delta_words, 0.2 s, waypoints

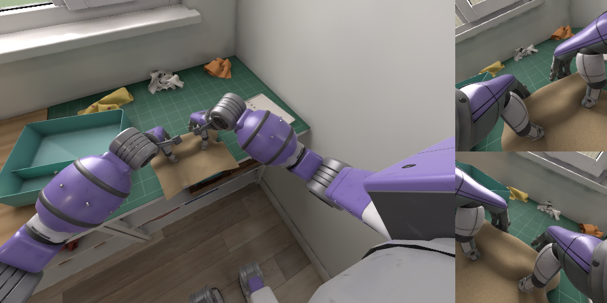R -103 480 376, -19 98 -8, -54 -4 84, 68, tips 15 3 124, 21 102 125, 4 71 125, -12 69 122. L -189 481 328, 17 98 12, 41 4 -91, 51, tips 16 -5 124, 21 -71 126, 4 -71 126, -13 -69 121. Base. Head -23 56. Camera 499, 0 83 55, 100 0 0

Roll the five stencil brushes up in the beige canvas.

R up 1 tipaway 0 close 21t501515500i500493502m500497499r500512500 L up 1 away 1 tipaway 0 close 23t500483499i500508498m500505499r500500500 B501500500
